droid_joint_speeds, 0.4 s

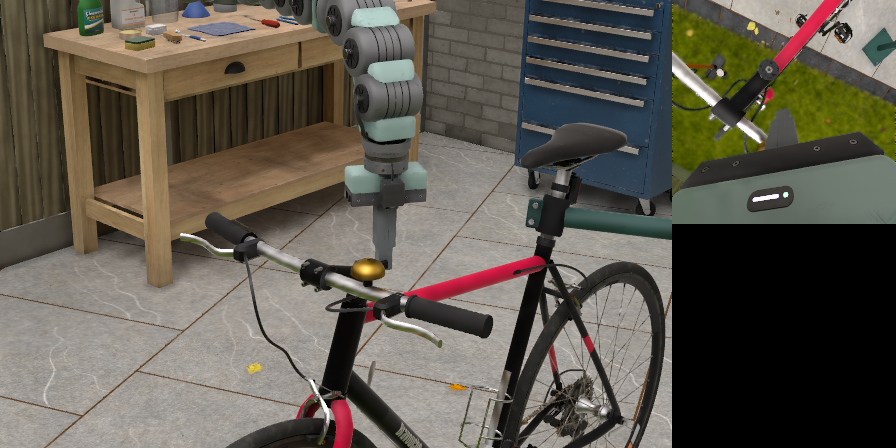R joints -35 31 28 -2 -3 -28 13, 738 -70 1088, 0 0 -100, 56 83 0, 0. Torso joints 466. Base. Camera 1725 -1243 1736, -63 69 -36, 73 68 1

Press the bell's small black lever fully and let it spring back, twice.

[-0.04, 0.00, 0.02, 0.00, -0.01, 0.00, 0.00, 1.00, 0.000, 0.000, 0.000, 0.000]
